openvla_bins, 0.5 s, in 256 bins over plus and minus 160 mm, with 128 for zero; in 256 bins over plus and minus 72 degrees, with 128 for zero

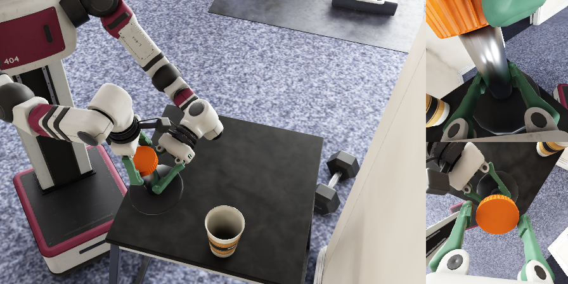R -166 42 1124, 15 55 82, -12 84 -54, 88. L -152 96 1198, -59 78 -20, -77 -46 45, 39. Camera 1857, 2 -64 -77

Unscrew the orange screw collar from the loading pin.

128 130 130 128 128 128 122 128 128 128 128 128 128 0
